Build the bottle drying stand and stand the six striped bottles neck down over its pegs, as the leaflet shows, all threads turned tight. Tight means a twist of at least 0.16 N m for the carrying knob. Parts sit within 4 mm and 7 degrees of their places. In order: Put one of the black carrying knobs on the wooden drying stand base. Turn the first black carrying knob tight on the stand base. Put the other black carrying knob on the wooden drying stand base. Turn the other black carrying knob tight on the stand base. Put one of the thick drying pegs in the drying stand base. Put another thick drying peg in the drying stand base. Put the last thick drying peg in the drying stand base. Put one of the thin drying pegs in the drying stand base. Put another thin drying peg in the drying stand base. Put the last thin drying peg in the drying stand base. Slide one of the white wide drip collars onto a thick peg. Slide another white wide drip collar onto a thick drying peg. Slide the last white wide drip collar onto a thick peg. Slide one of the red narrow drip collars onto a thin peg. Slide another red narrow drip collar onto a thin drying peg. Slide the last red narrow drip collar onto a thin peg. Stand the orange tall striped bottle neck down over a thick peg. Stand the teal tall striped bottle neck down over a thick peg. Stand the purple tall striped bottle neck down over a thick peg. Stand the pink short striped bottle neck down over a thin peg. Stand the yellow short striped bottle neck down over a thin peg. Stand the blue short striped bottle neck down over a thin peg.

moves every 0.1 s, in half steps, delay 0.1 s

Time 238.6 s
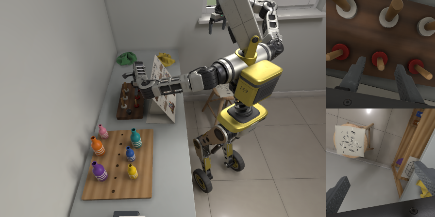C546 R588663587500600500414500449110e653619558 L441724504479598500498500600050e474662436

L471446438499496504500
L466462416499494504500
L462472405499494504500
L460476403499494504500
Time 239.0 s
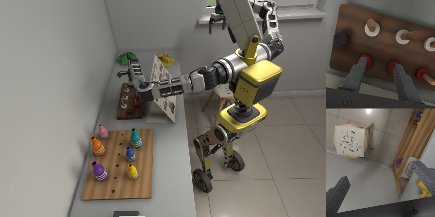C546 R588663587500600500414500449110e653619558 L434714487475597498494500600046e473656421

L458476404499494504500
L460476403499492504500
L460478403499492504500
L459478401499494504500
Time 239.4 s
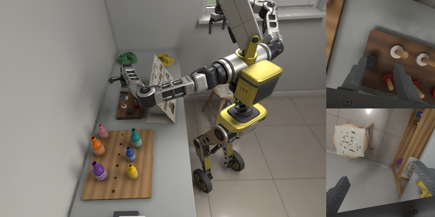C546 R588663587500600500414500449110e653619558 L426710469472596497489501599046e476651410

L459476401499494506500
L459476401499494506500
L460476403499494506500
L460476403499492504500
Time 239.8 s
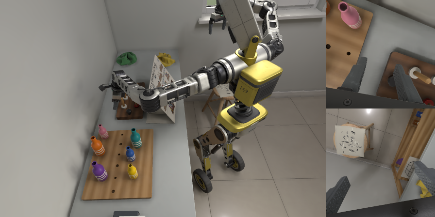C546 R588663587500600500414500449110e653619558 L417705447469595495485501599046e480645397

L459476401499492504500
L459478401499494506500
L459478401499494506500e521490470
L460476403499492506500
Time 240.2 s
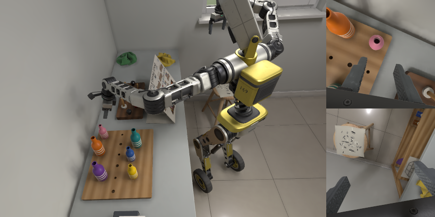C546 R588663587500600500414500449110e653619558 L408699423465593492479501598046e486640388

L460476403499492504500
L460480405499494504500
L461490409499494506500
L466502418499494506500
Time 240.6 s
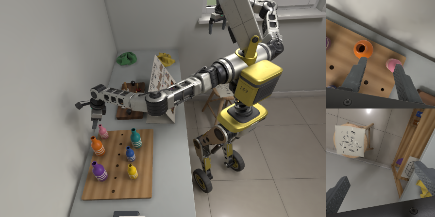C546 R588663587500600500414500449110e653619558 L400695405463592490475500597046e488639386

L479520447
L490534477
L497526494
hold
